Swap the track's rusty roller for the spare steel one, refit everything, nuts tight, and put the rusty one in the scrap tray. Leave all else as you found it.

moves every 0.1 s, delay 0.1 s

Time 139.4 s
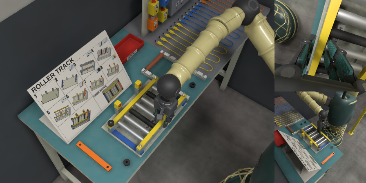C555 R529772408499600500422500562032e612701495

R498476497500498499500e500495496
R492467490500489500500e494492490
R482470479501476500505e480496481
R471480469501465500500e467504474
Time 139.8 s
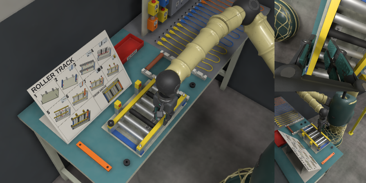C555 R527762405500600500414500552032e608699491

R466492463500457500500e459513470
R465499461500454500500e457517468
R464501460500453500500e457519466
R464501459500453501505e459518463
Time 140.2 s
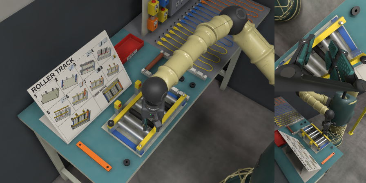C555 R512758389501600500400501490037e590706477

R464501460500453501500e462519462
R466505462500455501500e465520462
R467513464500458501500e469520463
R474524472500467501500e476521472
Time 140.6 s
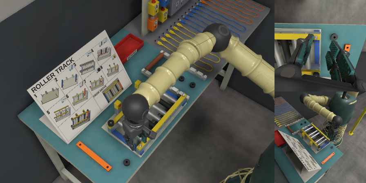C555 R497759372501600500429501429042e575714460

R485535483500480501500e484523487
R493538493500491501505e492520499
R498536498e495518504
R500525499e497514504
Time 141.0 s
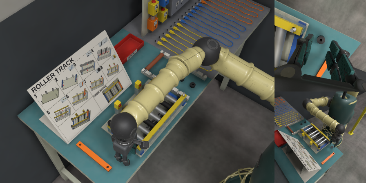C555 R491773366501600500450501413046e570723457

R501512500500500501497e500505503
hold
hold
hold
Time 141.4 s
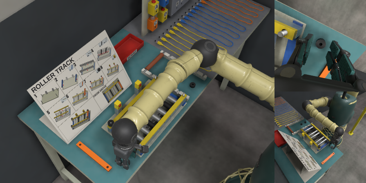C555 R492778366500600500450500413044e570724458

hold
hold
R500504499500506500500
R500509499500511500496
R500512499500511500500
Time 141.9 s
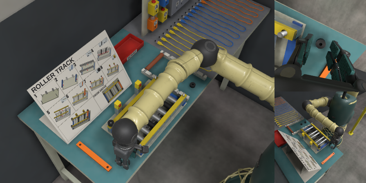C555 R491780366500600500445500416044e570724457

R500513499500509500500e498507501
R500511499
R500508500
hold
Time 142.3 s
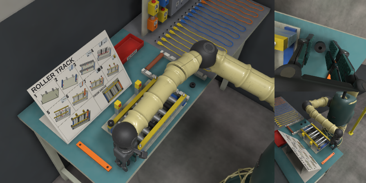C555 R491785365500600500437500422040e569726458

hold
R500500500500500500474
hold
hold
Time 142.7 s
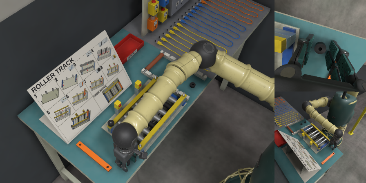C555 R491785365500600500437500422028e569726458

hold
hold
hold
R500485500
R500469500e504486498
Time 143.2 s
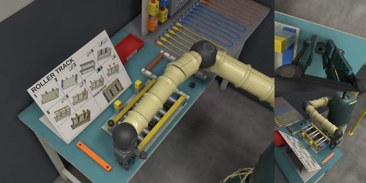C555 R491785366500600500437500422023e569725458

R501459500e504483496
R502458501500497500500e505482496
R507461505500483500500e507486503
R512466510500469500500e508492510
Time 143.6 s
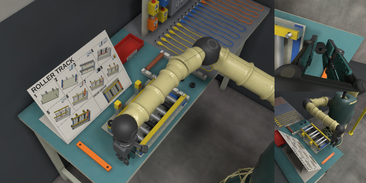C555 R492767366500600500441500419023e572718457

R516479514500460500500e508501517
R518490516500455499500e508507520
R519497516500453499500e507511521
R519499516501453500500e507513521
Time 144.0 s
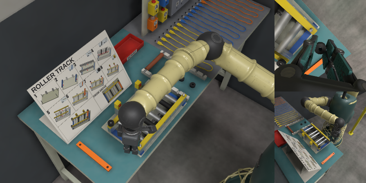C555 R499759372500600500499500400023e576720466

R518500515501455500500e507514520
R516500513500459499500e506512516
R510500508500475499500
hold
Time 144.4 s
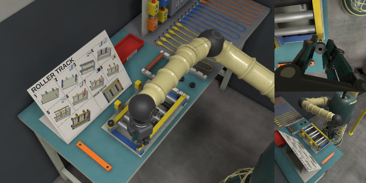C555 R506759378500600500559500419023e578724473

hold
hold
R497507499500500500500
R494513497
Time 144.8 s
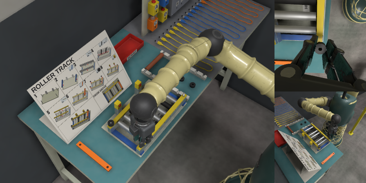C555 R507759378500600500561500420023e578725473

R495514497
R498511498e497508500
R500509499
R500508500
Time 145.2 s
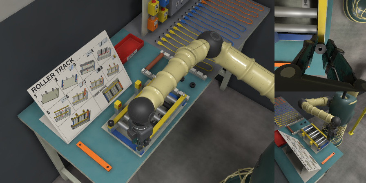C555 R505765377500600500561500420023e577728472

R500505500
hold
hold
R500502500
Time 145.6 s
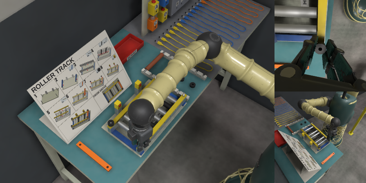C555 R505767377500600500561500420023e577728473

R500504500500503500500
R500503500500522500500e501497500
R500501500500542500500e503491500
R500501500500551500500e503489499
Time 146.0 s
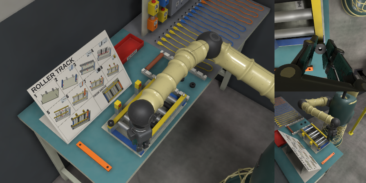C555 R505768377500600500533500405023e577727473

R500501500500553500500
R500501500500553500500e505485499
R500501500500553500500
R500501500500553500500e505485498
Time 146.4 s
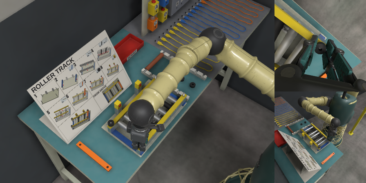C555 R505768377500600500455500411023e579720472

R500501500500553500500
R500501500500552500500e505485497
R500501500500552500500
R500501500500553500500e506483496
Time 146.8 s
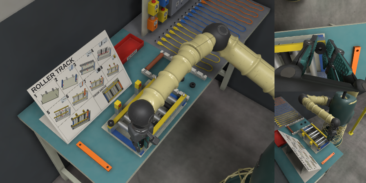C555 R505768377500600500405500470023e582712471

R500501500500553500500
R500501500500552500500e506481494
R500501500500552500500e506482494
R500501500500553500500
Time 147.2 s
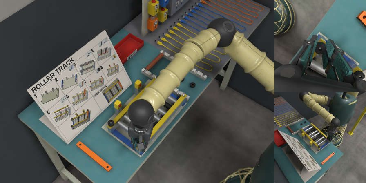C555 R505768377500600500412500547023e585705468

R500501499500553500500e507479490
R500501499500553500500
R500501499500554500500e507479489
R500500499500554500500
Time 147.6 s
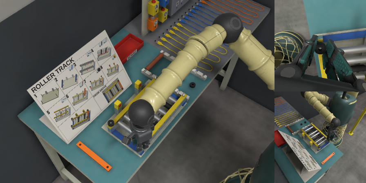C555 R505768377500600500473500596023e588695464

R500500499499555500500e509476486
R500500499500555500500
R500500499500555500500e509476482
R500500499499555500500
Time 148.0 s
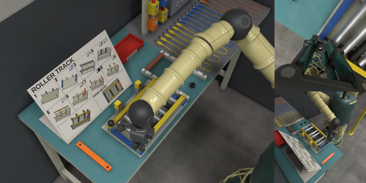C555 R505768378500600500553500585023e592684457

R500500499499555500500e510475478
R500500499500555500500e510475476
R500500499500555500500
R500500498500555500500e511476471
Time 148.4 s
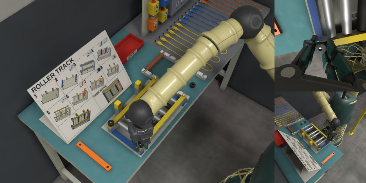C555 R505768378500600500598500517023e597673446

R500500498500555500500
R500500498500548500500e510481471
R500500498500527500500
hold
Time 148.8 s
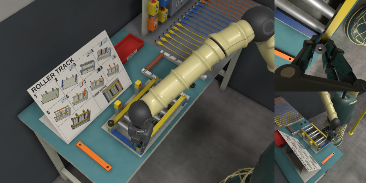C555 R505768378500600500589500454023e601665435

R500500499500501500500
hold
hold
R500500498500499500515
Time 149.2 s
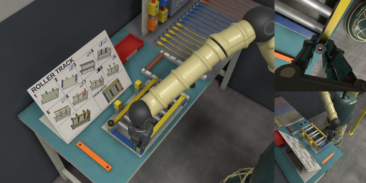C555 R505768378500600500588500452023e601665435

R500500498500499500511
hold
hold
R500500501500493500500
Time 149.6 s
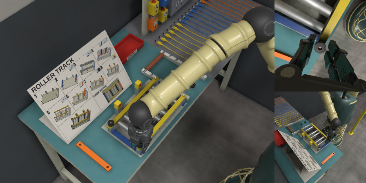C555 R505768377500600500588500453034e601665435

R500500500500472500500e494511519
R500500500500453500500
R500500501500446500500e489524532
R500500500500445500500
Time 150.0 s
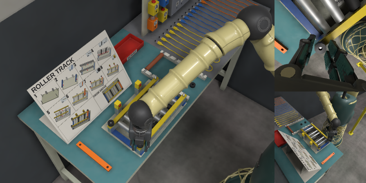C555 R505768377500600500599500510034e597672445

R500500500500445500500e488527528
R500500500500445500500
R500500500500445500500e489527523
R500500500500445500500e489527521
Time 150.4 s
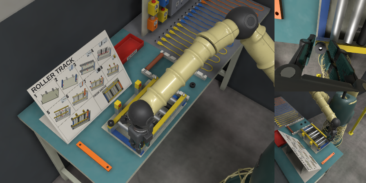C555 R505768377500600500559500581034e593683456

R500501500500445500500e489526519
R500500500501445500500e490525516
R500500500501445500500
R500501500500446500500e491524513
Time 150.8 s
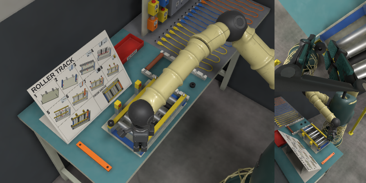C555 R505768377500600500479500598034e588694463

R500500500500447500500e491525513
R500500500500447500500
R500500499500447500500e492521508
R500500499501447500500e492522508
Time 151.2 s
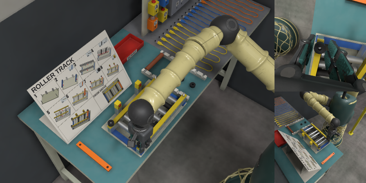C555 R505768377500600500415500553034e585704468

R500501500501448500500e493521507
R500501500500448500500
R501500500500448500500e494519505
R500500500500447500500e494520505
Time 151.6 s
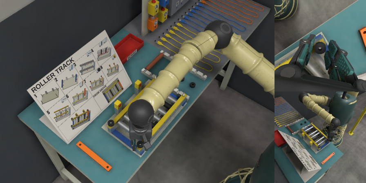C555 R505768377500600500403500476034e582713471

R500501500500447500500e494519504
R500500499500448500500e494517503
R500499500501448500500e494516502
R500500500501448500500
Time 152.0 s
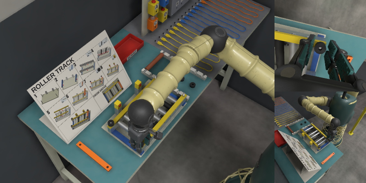C555 R505768377500600500449500414034e579720472

R500500500500447500500e496515502
R501500499500447500500e495518502
R500501500500448500500
R500500499500448500500e496513501
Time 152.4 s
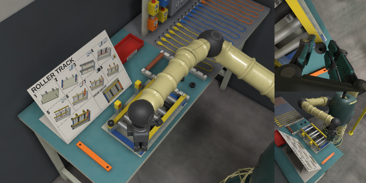C555 R505768377500600500526500403034e577726473

R500499500500457500500
R500500500500478500500
hold
hold
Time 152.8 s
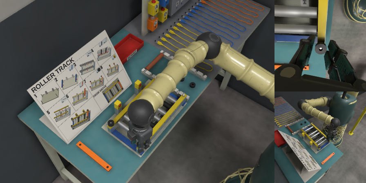C555 R505768377500600500561500421034e577729473

R500500500500500500480
hold
hold
hold
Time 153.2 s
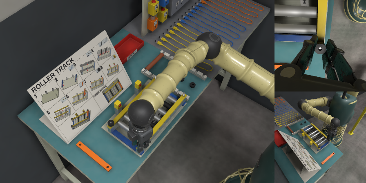C555 R505768377500600500561500421023e577729473

R500500500500510500500e500501500
R500500500500531500500e501495499
R500500500500547500500e503489499
R500500500500552500500e504486499
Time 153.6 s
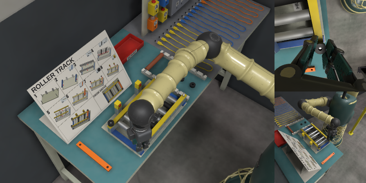C555 R505768377500600500525500403023e577727473

R500500500500552500500e504486499
R500500500500553500500e505485499
R500500500500553500500e505484498
R500500500500552500500e505485498
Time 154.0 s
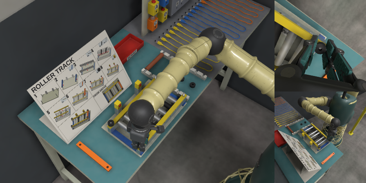C555 R505768377500600500448500415023e579720472

R500500500500552500500
R500500500500553500500e506483497
R500500500500553500500
R500500500500553500500e506483496
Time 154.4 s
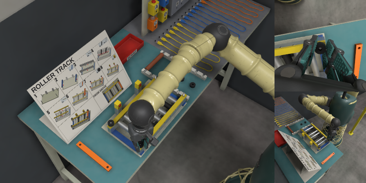C555 R505768377500600500403500477023e582712470

R500500500500553500500
R500500500500552500500e506482495
R500500500500552500500
R500500500500552500500e507480492
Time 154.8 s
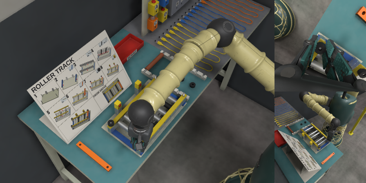C555 R505768377500600500416500554023e585704468

R500499500500553500500e507481492
R500499500500553500500
R500499500500554500500e508476488
R500499499500555500500
